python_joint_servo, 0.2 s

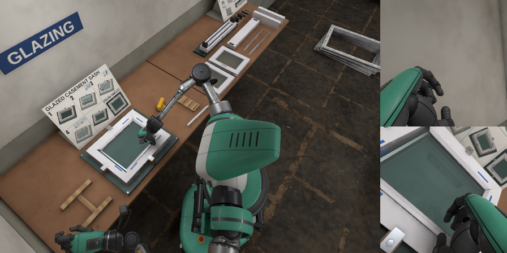R joints -43 119 45 126 76 -69 88, 444 -228 81, -26 12 -96, 88 -39 -28, 11, tips 17 28 106, 18 65 107, 6 44 74, -10 40 66, -21 39 59. L joints 113 81 -91 126 6 -51 120, 603 292 392, 89 -24 -40, -46 -51 -73, 11, tips 17 -29 106, 18 -65 107, 6 -44 74, -10 -40 66, -21 -39 60. Torso joints 204. Base. Camera 227 404 1263, 0 -55 -84, -100 -8 5
right.servo_j([-0.745, 2.075, 0.787, 2.192, 1.327, -1.203, 1.532])
right.gripper.move(0.011)
right.move_thumb(0.017, 0.028, 0.106)
right.move_index(0.018, 0.065, 0.107)
right.move_middle(0.006, 0.044, 0.074)
right.move_ring(-0.010, 0.040, 0.066)
right.move_little(-0.021, 0.039, 0.059)
left.servo_j([1.970, 1.421, -1.595, 2.191, 0.101, -0.886, 2.086])
left.gripper.move(0.011)
left.move_thumb(0.017, -0.029, 0.106)
left.move_index(0.018, -0.065, 0.107)
left.move_middle(0.006, -0.044, 0.074)
left.move_ring(-0.010, -0.040, 0.066)
left.move_little(-0.021, -0.039, 0.060)
torso.move(0.204)
base.move(0.000, 0.000, 0.000)

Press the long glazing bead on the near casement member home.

right.servo_j([-0.646, 1.837, 0.708, 2.266, 1.285, -1.230, 1.252])
right.move_ring(-0.010, 0.041, 0.065)
right.move_little(-0.021, 0.039, 0.060)
left.servo_j([1.971, 1.421, -1.594, 2.192, 0.102, -0.888, 2.084])
left.move_thumb(0.018, -0.028, 0.107)
left.move_little(-0.022, -0.039, 0.060)
